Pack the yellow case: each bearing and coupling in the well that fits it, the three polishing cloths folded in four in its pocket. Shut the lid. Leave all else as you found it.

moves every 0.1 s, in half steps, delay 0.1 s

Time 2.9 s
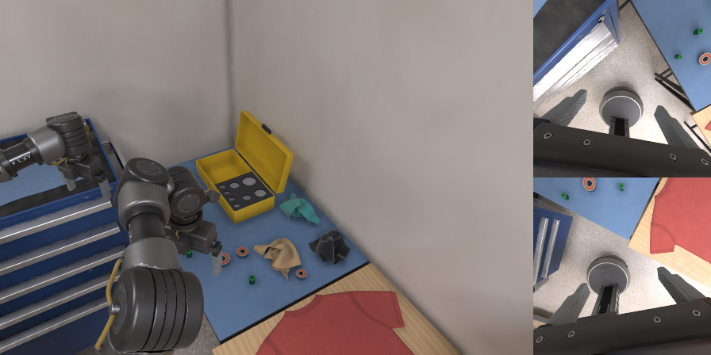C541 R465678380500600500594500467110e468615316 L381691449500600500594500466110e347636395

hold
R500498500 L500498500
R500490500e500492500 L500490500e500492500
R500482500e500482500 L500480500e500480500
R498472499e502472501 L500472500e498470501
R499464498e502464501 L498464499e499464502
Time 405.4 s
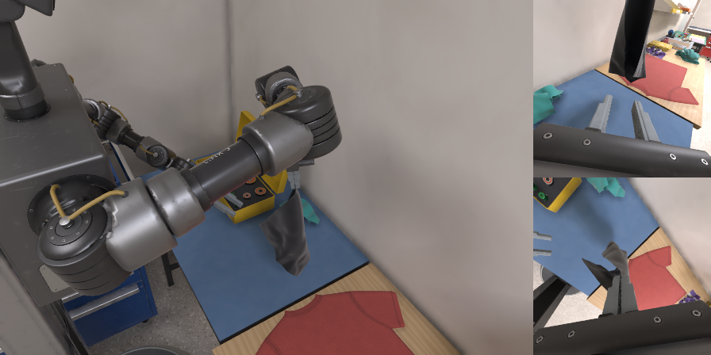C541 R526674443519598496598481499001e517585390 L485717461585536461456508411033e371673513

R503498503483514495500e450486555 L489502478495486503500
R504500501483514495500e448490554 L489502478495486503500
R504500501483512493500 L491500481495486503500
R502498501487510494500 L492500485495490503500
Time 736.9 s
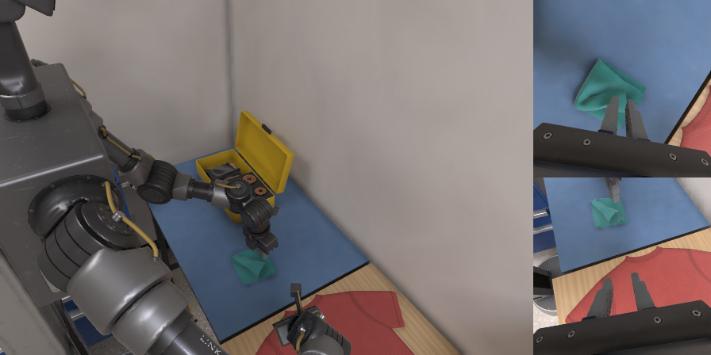C541 R523732380491579561592483536030e515646285 L505753447508599510571501430012e429685457

L499514518497472503500
L502514517497474503500
L502514517499474504500
L502514517499474504491
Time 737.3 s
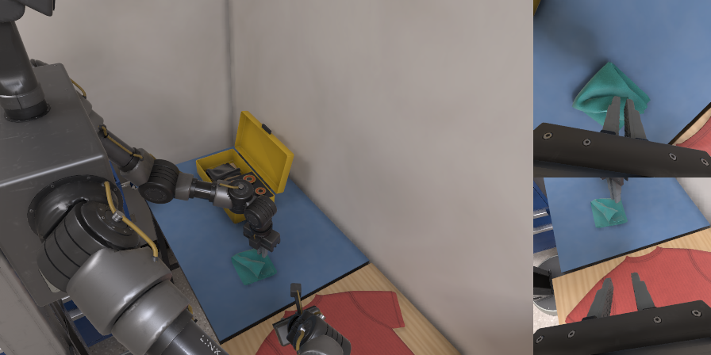C541 R523732380491579561592483536030e515646285 L505755450504599509582502443009e430684457

L501518513497476503500
L499522510498482501500
L500526508499490502500
L499528504500496500500
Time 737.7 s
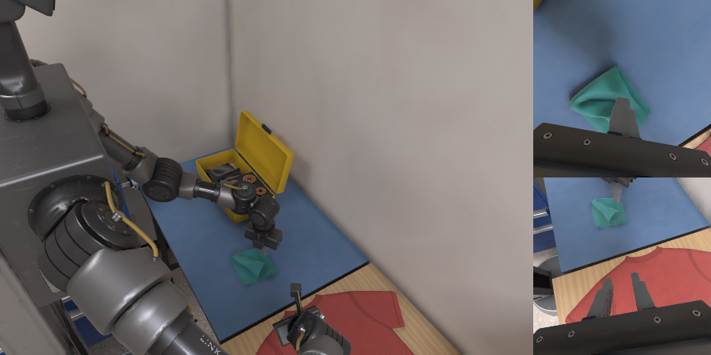C541 R523732380491579561592483536030e515646285 L505759453500600508590503458000e433682456

L500526500
L498520499
L499510502
hold
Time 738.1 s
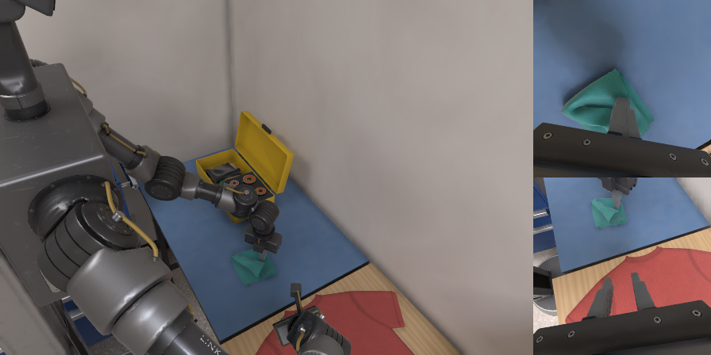C541 R523732380491579561592483536030e515646285 L505764453500600508591503459000e435681456

hold
L500500500
hold
L499500496
L498502491500504500500
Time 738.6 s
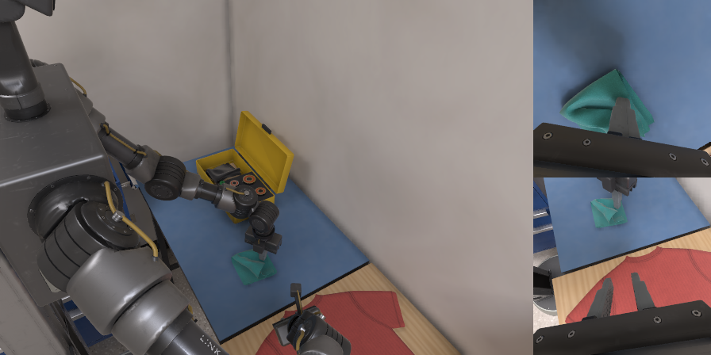C541 R523732380491579561592483536030e515646285 L505765453500600508591503459000e435681456

L495502486500508500500
L497502482500510500500
L495502482500510500500
L495502480500512500500
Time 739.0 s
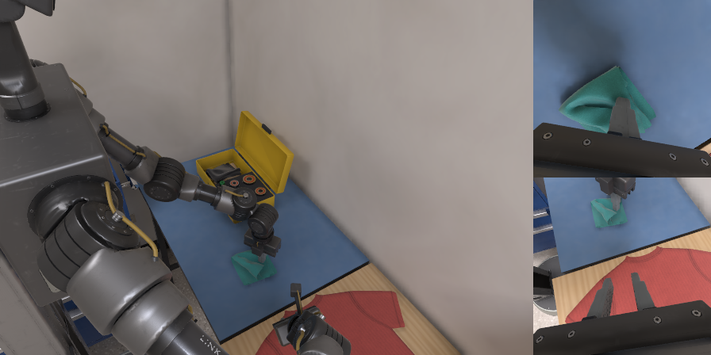C541 R523732380491579561592483536030e515646285 L505765450501600508589503454000e434681455

L493502479500512500500
L495500480500512500500
L495500482500512500500
L494500484500512500500
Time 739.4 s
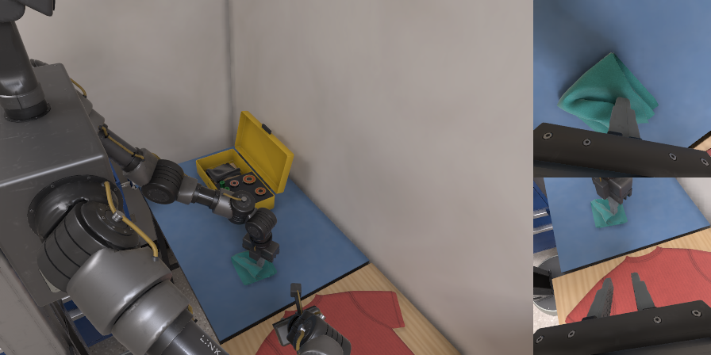C541 R523732380491579561592483536030e515646285 L503765446501600508585503447000e433682454

L490500483500514500500
L490500483500514500500
L490500483500512500500
L492500483500512500500
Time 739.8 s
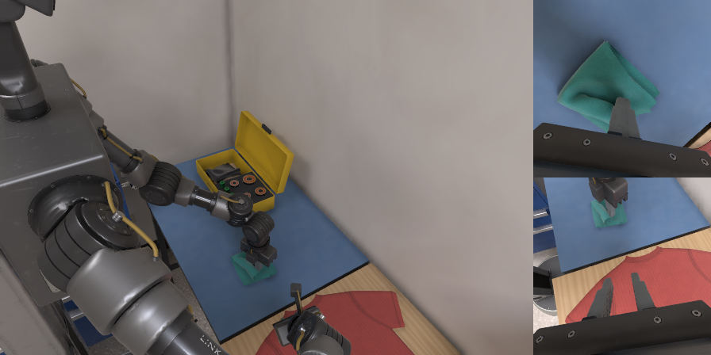C541 R523732380491579561592483536030e515646285 L502765442502600508579503439000e431684453

L492500485499512502500
L493500488500510500500
L492500490500506500500
L494500492500506500500
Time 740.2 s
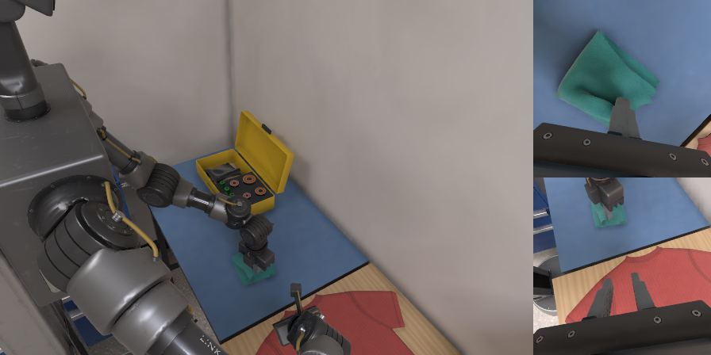C541 R523732380491579561592483536030e515646285 L500765440503600508575503433000e430684453

L495500495
hold
hold
hold
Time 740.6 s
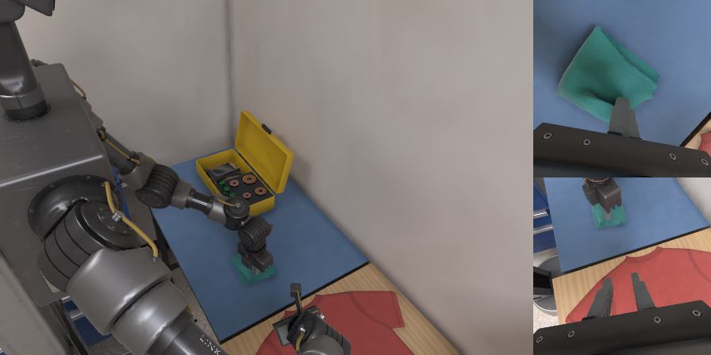C541 R523732380491579561592483536030e515646285 L500765439503600508573503432000e429685452

L497498497500504500500
L492498492500508500500
L487500488500512500500
L485500487500514500500
L485498487500514500500
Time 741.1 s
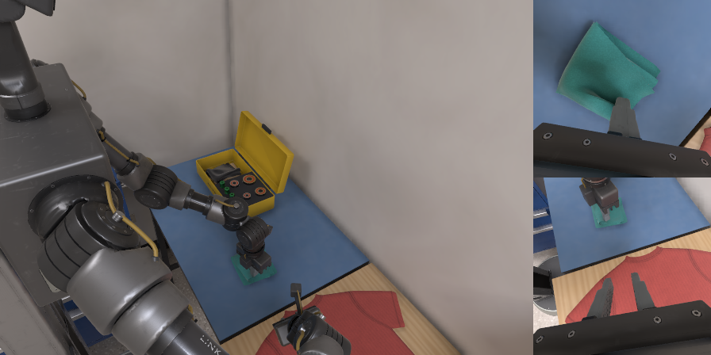C541 R523732380491579561592483536030e515646285 L498765437503600508570504428000e428686452

L485498486498514499500e493506504
L485498487498514499500
L486498490500514500500
L484500489499514502500
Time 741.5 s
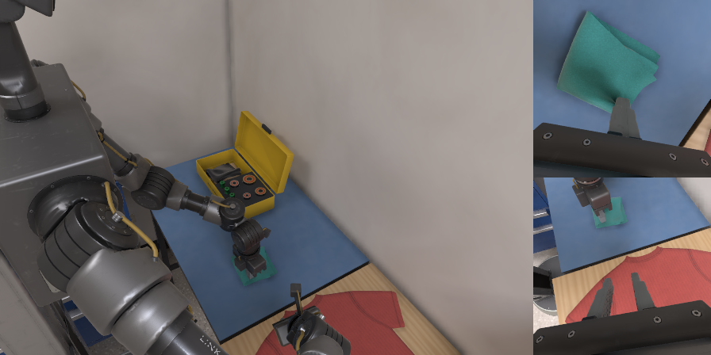C541 R523732380491579561592483536030e515646285 L495765434504600507561503421000e425688453

L488500490500510500500
L489500493500508500500
L493500496500506500500
hold
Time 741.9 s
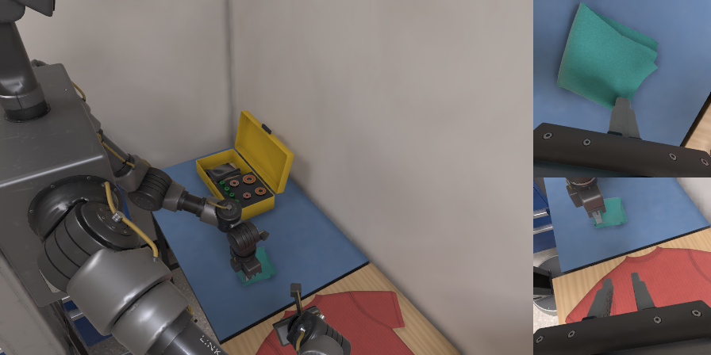C541 R523732380491579561592483536030e515646285 L493765433505600507556503417000e423689453

L498500499
hold
hold
hold
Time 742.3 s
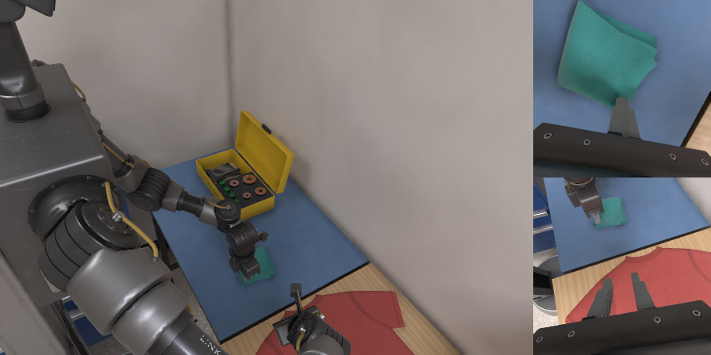C541 R523732380491579561592483536030e515646285 L492765433505600507555503416000e423689453

L499476504
L499454510498502499510
L499452525489504495509
L497468543479506492516
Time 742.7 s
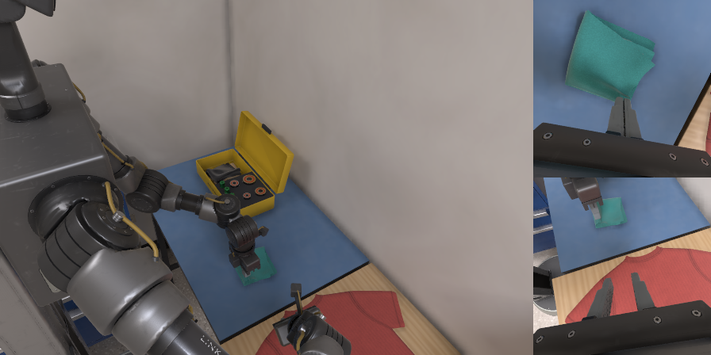C541 R523732380491579561592483536030e515646285 L492758435506600503554500416010e420691453

L494478559474508489500
L497482563472508488514
L500490560470508488500
L500498552470510490505
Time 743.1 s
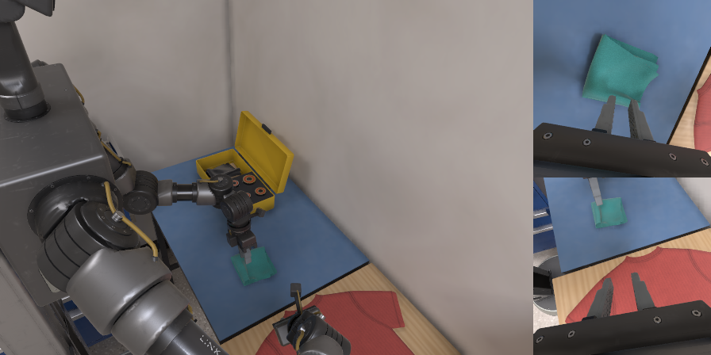C541 R523732380491579561592483536030e515646285 L492754447514598483548479415022e415693455

L500506544472510490500
L504510538472510490505
L504514538472510490500
L502514538472512490504
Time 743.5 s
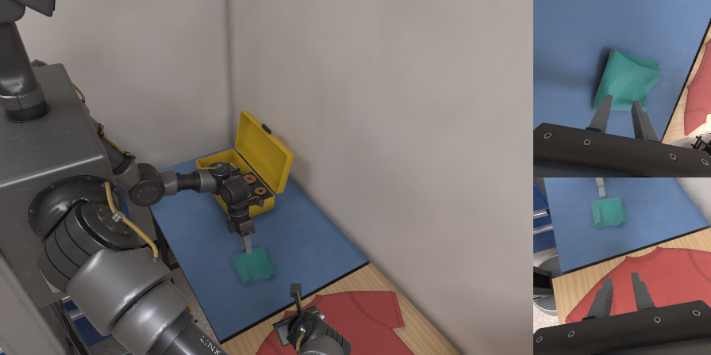C541 R523732380491579561592483536030e515646285 L492756454519592465540461417032e417691461

L502514532475510491500
L503510528479508492500
L502508521483506493500
L502504517487504494500
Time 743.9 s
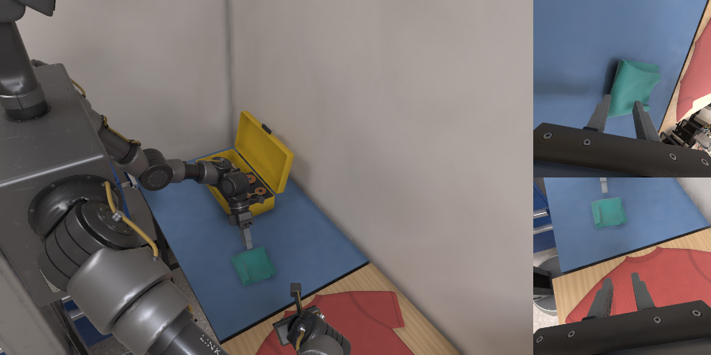C541 R523732380491579561592483536030e515646285 L492758461521583448531444423036e422685474

L500504508
L499502504498502499503
hold
hold
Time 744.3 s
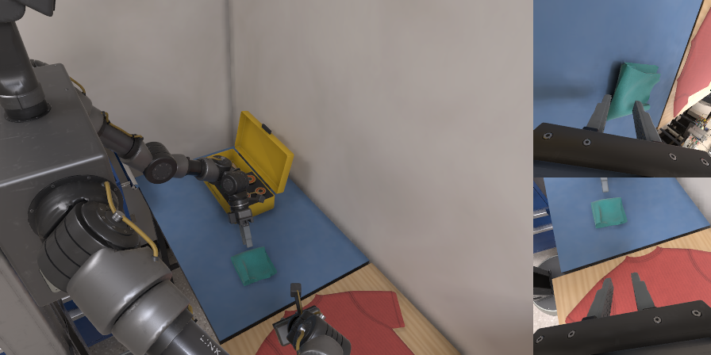C541 R523732380491579561592483536030e515646285 L492759462522581445529441425037e423683477

hold
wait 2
L500504500508500502497
L500510500515500504494
L501512498521500508500
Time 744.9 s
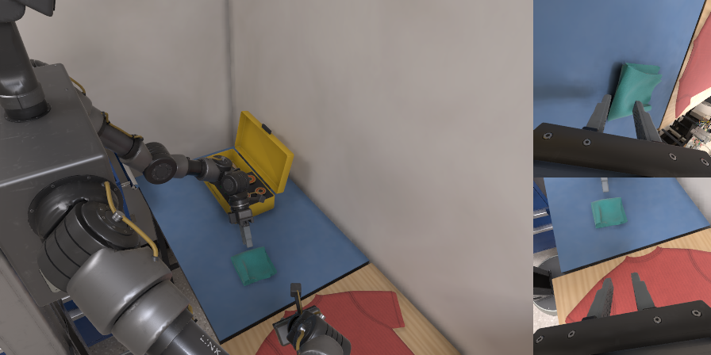C541 R523732380491579561592483536030e515646285 L493760462520584449530445422033e423684475

L501514498523500508497
L501514498523500508500
L501514498521498508500
L501516498515498506500
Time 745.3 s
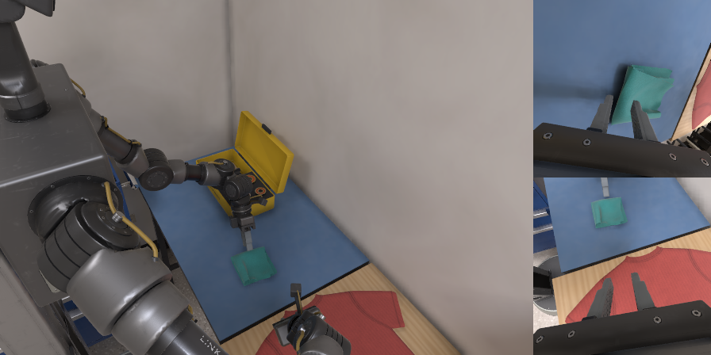C541 R523732380491579561592483536030e515646285 L493763462515591463533460415030e421686471

L501518498
L500516500
L500512500
L501506496
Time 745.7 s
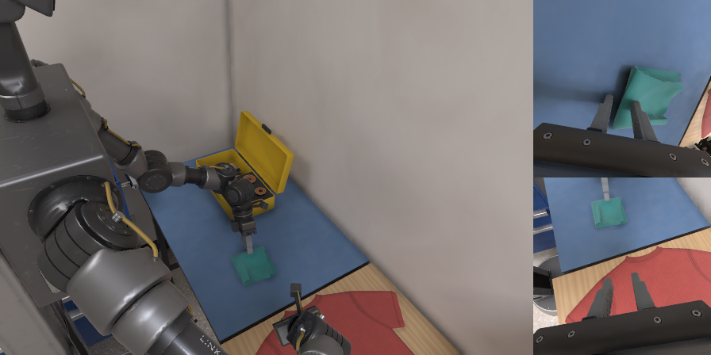C541 R523732380491579561592483536030e515646285 L493766461514593465534463414030e422686470

L503502490
L506500487
L506500485
L507500483
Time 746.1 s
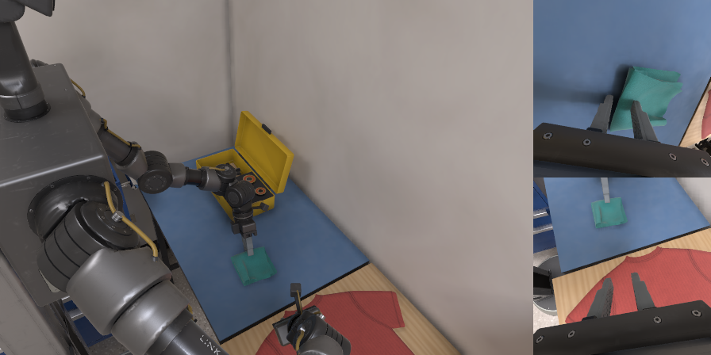C541 R523732380491579561592483536030e515646285 L493766460514593465534463414030e422686469

L505500483
L504500485
L506500487
L505500491
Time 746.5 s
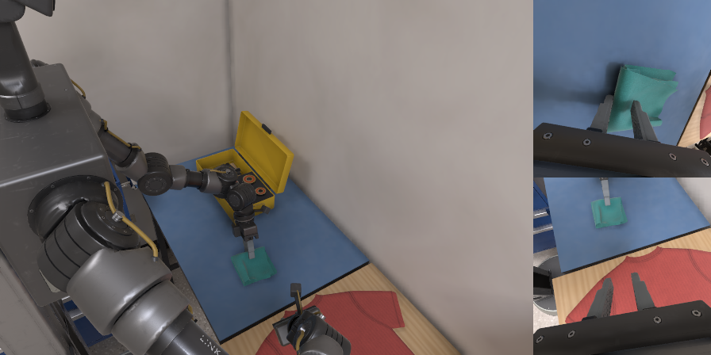C541 R523732380491579561592483536030e515646285 L495766456514593465534463414030e423687467

L504500493
hold
hold
hold
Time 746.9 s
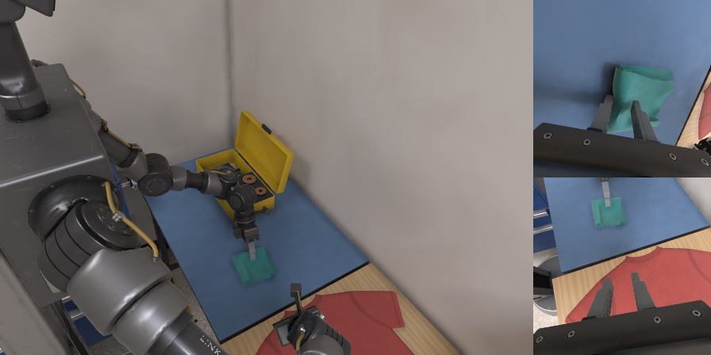C541 R523732380491579561592483536030e515646285 L495766455514593465534463414030e423686467

L499500502493502496497
L499498502487500494500
L499498502483500493497
L499498502481500493500
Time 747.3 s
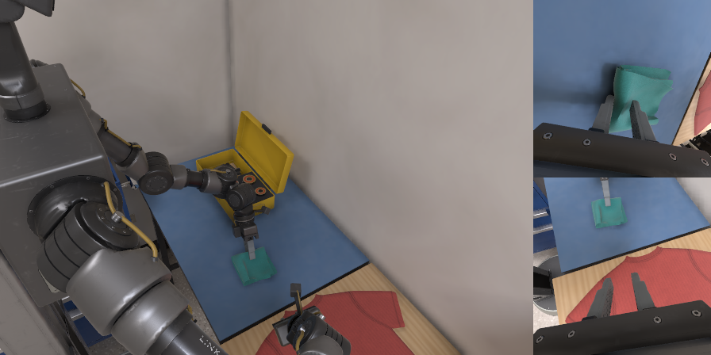C541 R523732380491579561592483536030e515646285 L495766455517590459533455417027e423686469

L499498504481500493500
L499498504483500493500
L499498504487500494500
L499500502491500495496
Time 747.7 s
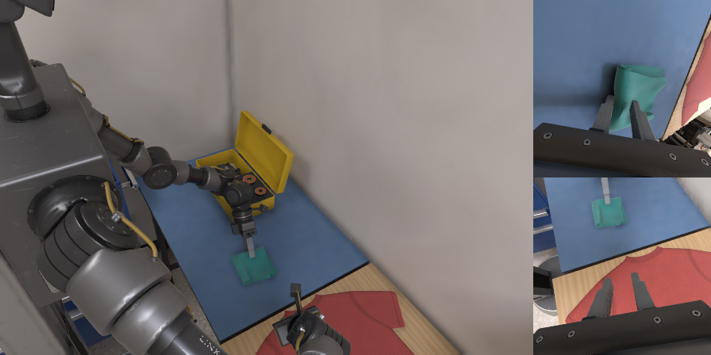C541 R523732380491579561592483536030e515646285 L495765456521583448530444423027e425683473

L499500502496500499500
L500502500498500499496
L500502500500500500500
L499502498500500500496
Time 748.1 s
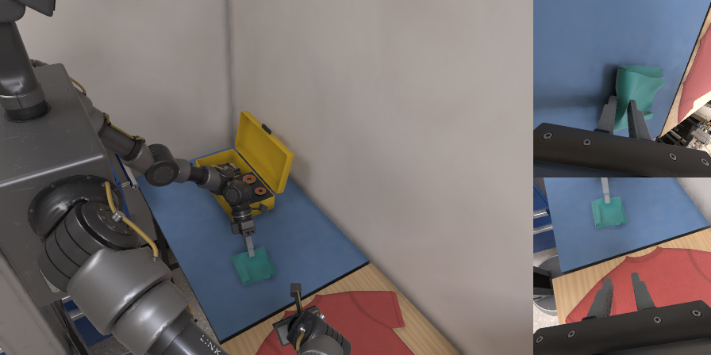C541 R523732380491579561592483536030e515646285 L495766456522582446530442424019e426683473

L501502496
L501504496500500500496
L501502496
L501502496500500500497
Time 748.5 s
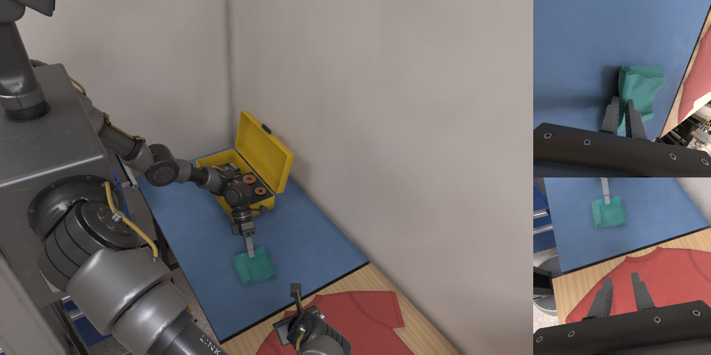C541 R523732380491579561592483536030e515646285 L495766455522582446530442424011e426682473

L501504496
L501504496500500500497
L501502496
L499504496
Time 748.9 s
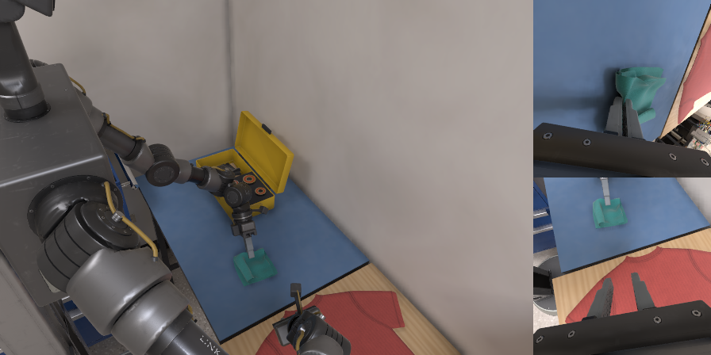C541 R523732380491579561592483536030e515646285 L495766455522582446530442424003e427682473

L501506496
hold
L501504496502500501490
hold
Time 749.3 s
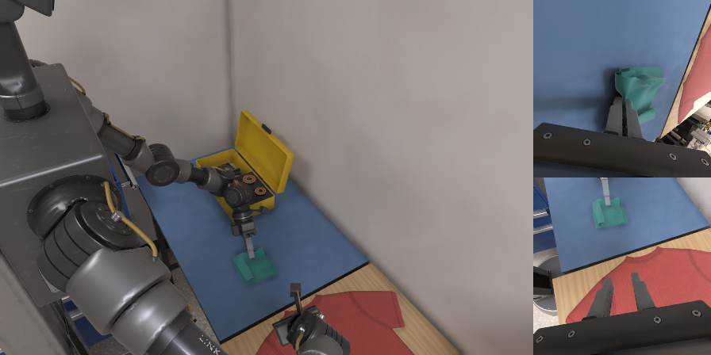C541 R523732380491579561592483536030e515646285 L496766455522581446530442424003e427682473

L499508496501500502500
hold
hold
hold
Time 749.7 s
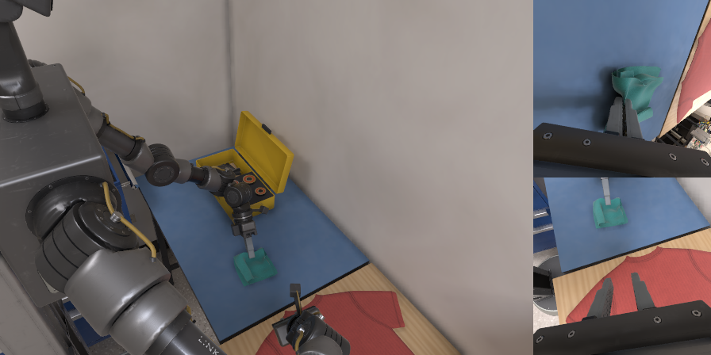C541 R523732380491579561592483536030e515647285 L496765454522581446529442424002e427682473

hold
hold
L498496501
L498480501
L501464498503500503500
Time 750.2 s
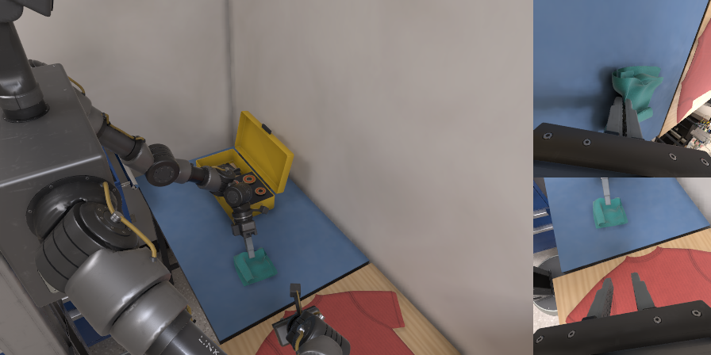C541 R523732380491579561592483536030e515647285 L496765454522581446529442424002e426682473

L502452492504500501500
L501448488508500502500
L502450486509500505500
L506450485509498505500
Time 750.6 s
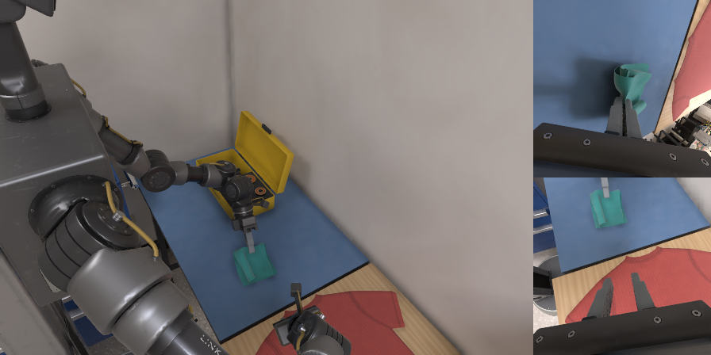C541 R523732380491579561592483536030e515646285 L496755453520584451531446421002e423686468

L507450489509496505500e509496490
L508450494510492503500e504488532
L505450497509490505500e500476575
L495460496505492505500e500472577
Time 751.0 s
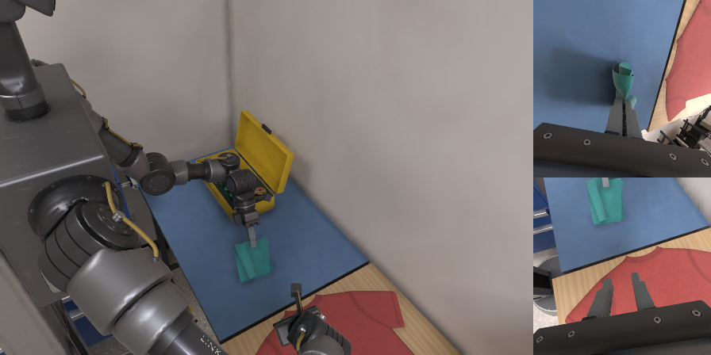C541 R523732380491579561592483536030e515647285 L498745451520589458536453419002e424684473

L495466496503494505500e502474559
L499472498503494503500e505478541
L501478498503494503500e506482531
L501488498e504488516
